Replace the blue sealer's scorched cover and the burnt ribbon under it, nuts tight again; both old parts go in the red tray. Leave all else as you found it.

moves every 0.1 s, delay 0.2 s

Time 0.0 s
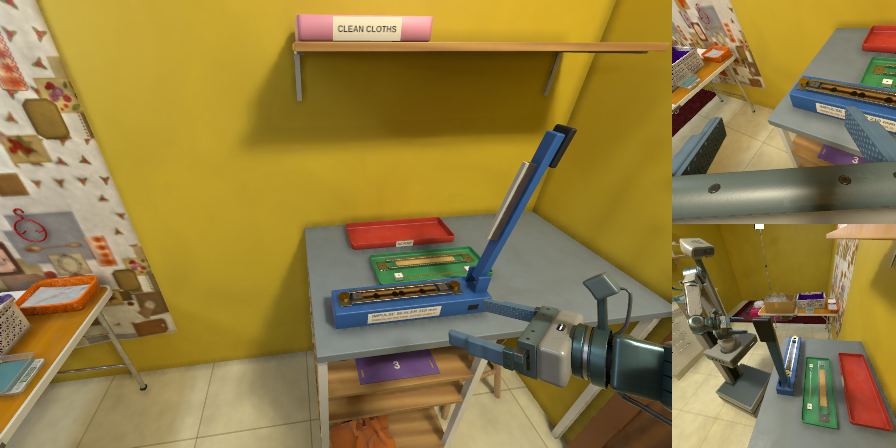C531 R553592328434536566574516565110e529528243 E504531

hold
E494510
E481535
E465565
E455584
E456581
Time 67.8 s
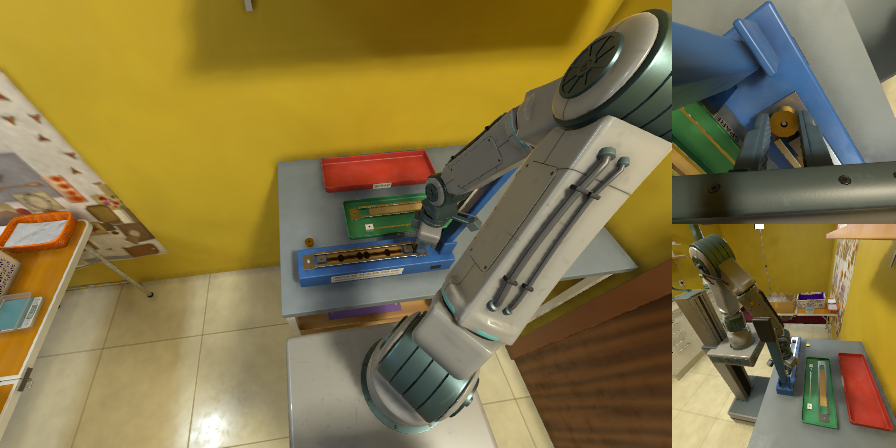C554 R558672354500600500464500407025e567536312 E492554

R499500500500541500500
R500500499500550501500
R500500500500554501500
R500500500500555500500
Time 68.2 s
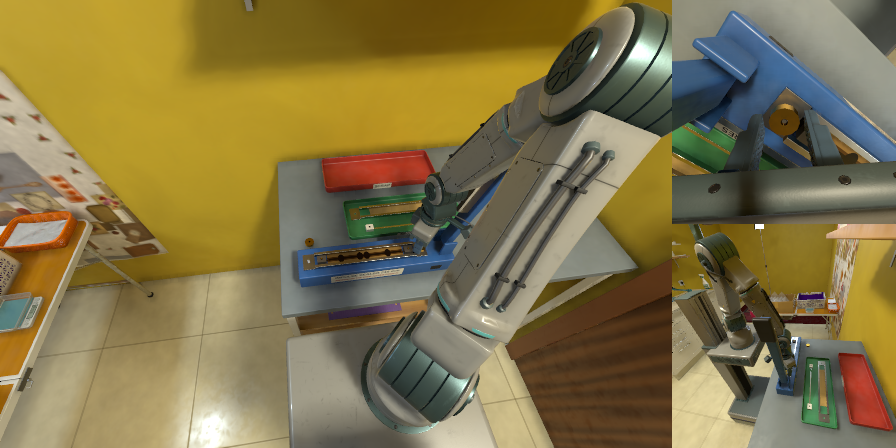C554 R558672354500600500423500437036e562534313 E492554

R500500500500555500500
R500500500500555500500
R500500500500555500500
R500500500500555500500
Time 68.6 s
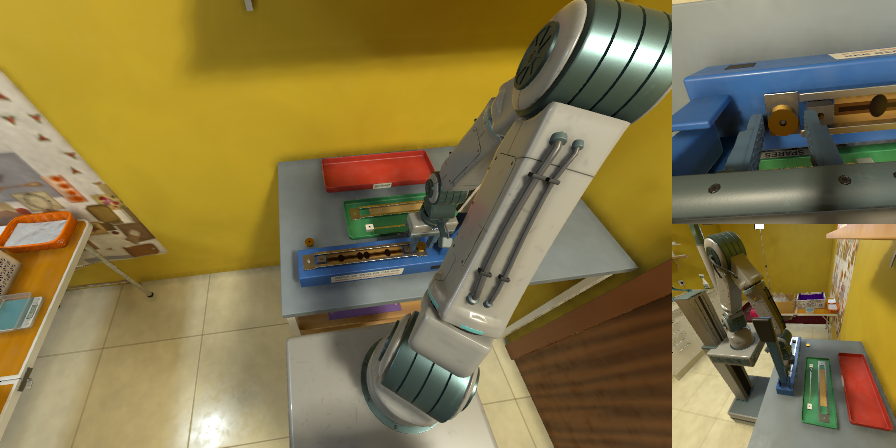C554 R558672354500600500400500509036e555533316 E492554

R500500500500556500500
R500500500500556500500
R500500500500555500500
R500500500500554500500
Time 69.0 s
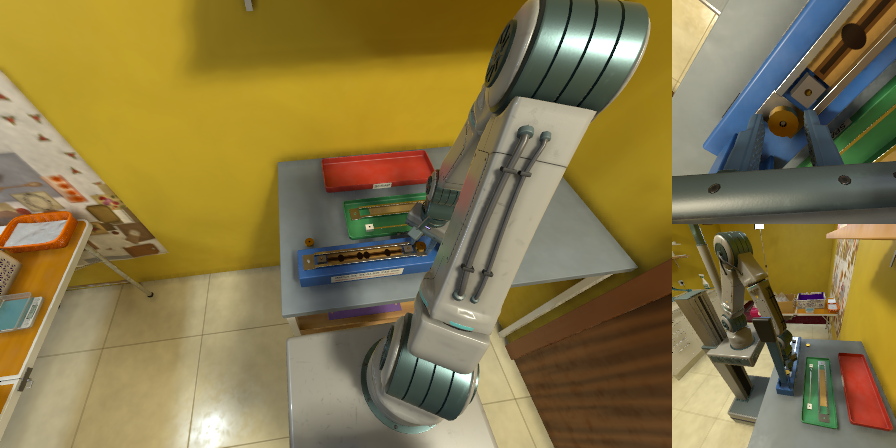C554 R558672354500600500445500583036e548533318 E492554

R500500500500555500500
R500500500500554500500e487501503
R499500500500545500500
R500500499500532500475
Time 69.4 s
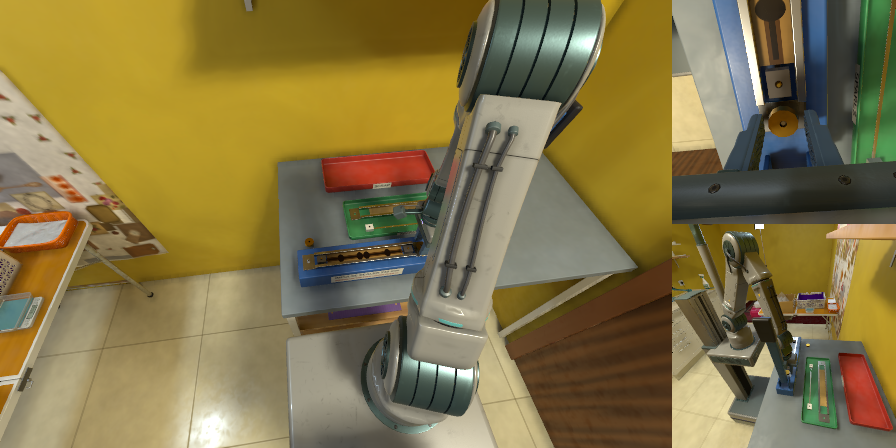C554 R558672354500600500509500600036e541533320 E492554

R500500500500507500500
R500500500500483500500
R500500500500462500500
R500500500500450500500
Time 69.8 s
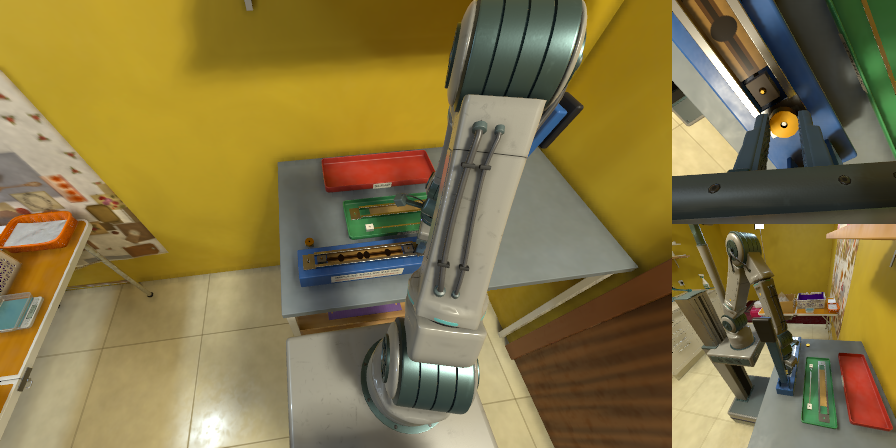C554 R558671354500600500525500597025e540533320 E492554

R500500500500445500500
R500500501500444500500
R500500501500445500500
R500500501500445500500
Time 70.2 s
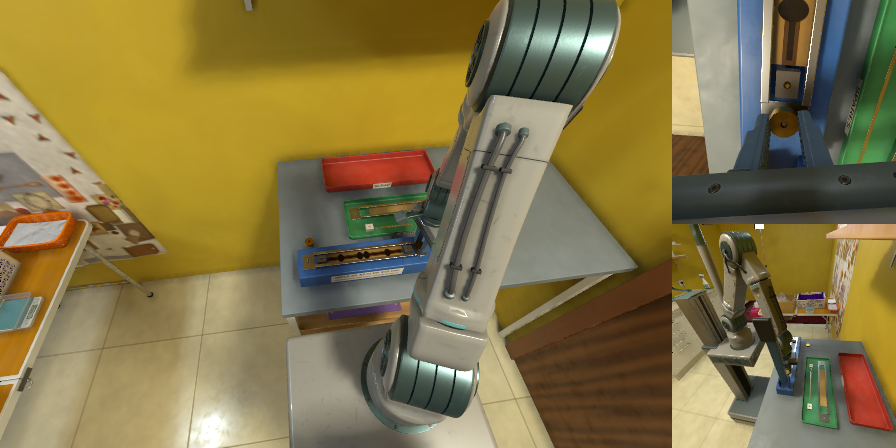C554 R558671354500600500453500588025e546533318 E492554

R500500501500445500500
R500500501500444500500
R500500501500444500500
R500500501500445500500
